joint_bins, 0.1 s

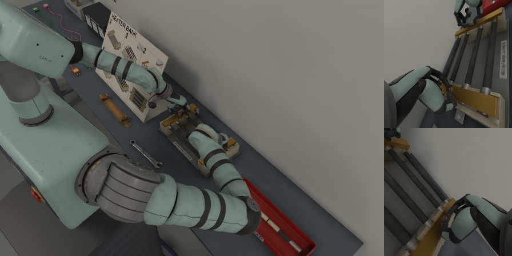R joints 38 41 -62 105 41 -87 101, 453 -144 58, 1 0 -100, 100 -6 1, 5, tips 15 26 90, 15 49 92, 6 38 52. L joints 57 43 -79 90 61 -42 39, 487 88 60, 0 0 -100, -72 69 0, 4, tips 14 -28 89, 17 -52 92, 6 -37 53. Torso joints 392. Base. Camera -108 -540 1011, 46 44 -77, 68 -74 -1

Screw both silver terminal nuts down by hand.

132 136 122 127 129 157 98 27 128 128 128 128 128 128 128 128 128 121 124 137 133 111 105 166 25 128 129 128 128 128 128 128 128 128 128 128 128 128
